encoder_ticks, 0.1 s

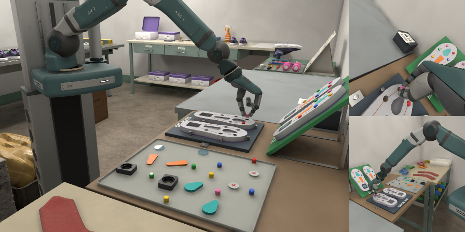R joints -39 49 83 10 0, 575 444 57, 0 0 -100, 77 64 0, 2, tips 16 34 124, 16 57 126, 7 45 66. Torso joints 624. Camera 1171 -352 388, -74 58 -34, 62 79 0
1599,2611,2998,2165,2047,2,16,34,124,16,57,126,7,45,66,624

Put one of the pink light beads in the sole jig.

1599,2614,2997,2163,2047,0,16,39,123,17,51,124,7,45,66,624
